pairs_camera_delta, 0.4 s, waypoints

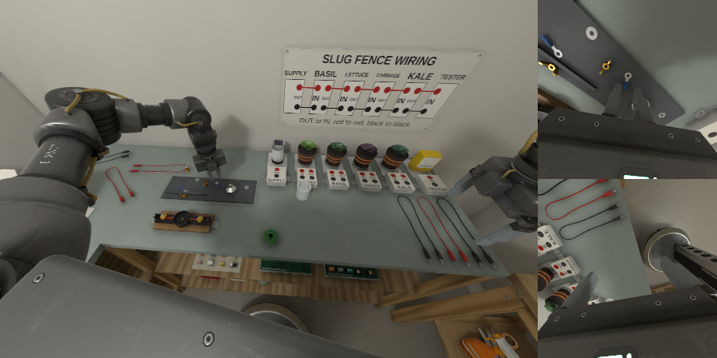R 436 77 392, 0 66 75, -18 74 -65, 110. L -224 -8 753, 0 67 75, 90 -33 29, 20. Base. Camera 615, 0 -66 -75

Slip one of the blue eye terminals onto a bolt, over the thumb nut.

R: position x=-1 y=+0 z=-1 | L: position x=-1 y=+24 z=+28 rotation rx=+0.4 ry=+0.2 rz=+0.0 | base forward=+0 left=+0 turn_left=+0.0
